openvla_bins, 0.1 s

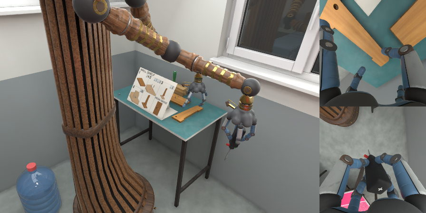R 382 160 1144, -5 86 51, 94 21 -26, 34, tips 0 -28 176, 30 -8 178, 12 26 176, -22 9 175. L 280 -36 1820, -5 86 51, -70 -39 60, 76, tips 0 48 179, 140 0 163, 0 -48 179, -146 0 157. Base. Camera 964, 5 -86 -50

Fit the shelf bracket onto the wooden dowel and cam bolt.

128 128 128 128 128 128 26 128 128 128 128 128 128 128 128 128 128 128 128 128 132 131 128 128 128 99 128 128 128 128 128 128 128 128 128 128 128 128 128 128 128
